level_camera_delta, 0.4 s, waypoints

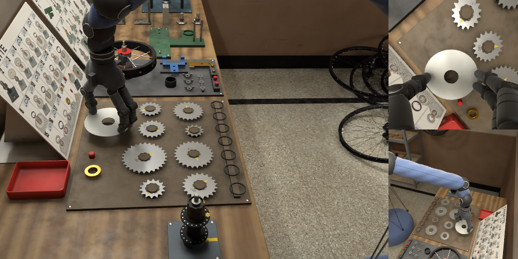R -204 668 894, 0 100 0, 83 0 -55, 96, tips 0 -62 177, 15 57 178, -15 57 178. Base. Camera 728, 3 62 79, 100 -4 0

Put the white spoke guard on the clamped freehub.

R573445390500492500485t500513500i500491500m500491500 B500500500
